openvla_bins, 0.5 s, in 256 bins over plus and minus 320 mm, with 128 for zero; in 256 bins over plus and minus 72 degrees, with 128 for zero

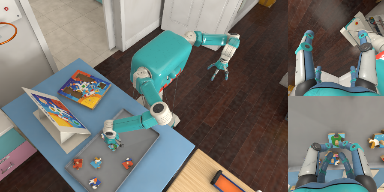R -195 292 1267, -6 56 82, -100 1 -7, 26, tips 0 -19 123, 20 0 123, 0 20 123, -19 0 123. L 523 -162 1449, -5 57 82, -65 60 -46, 126, tips 0 73 123, 73 0 123, 0 -73 123, -73 0 123. Base. Camera 1277, 5 -57 -82

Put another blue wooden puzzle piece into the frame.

128 130 129 128 128 128 53 128 128 128 128 128 128 128 128 128 128 128 128 128 128 128 128 128 128 255 128 128 128 128 128 128 128 128 128 128 128 128 128 128 128
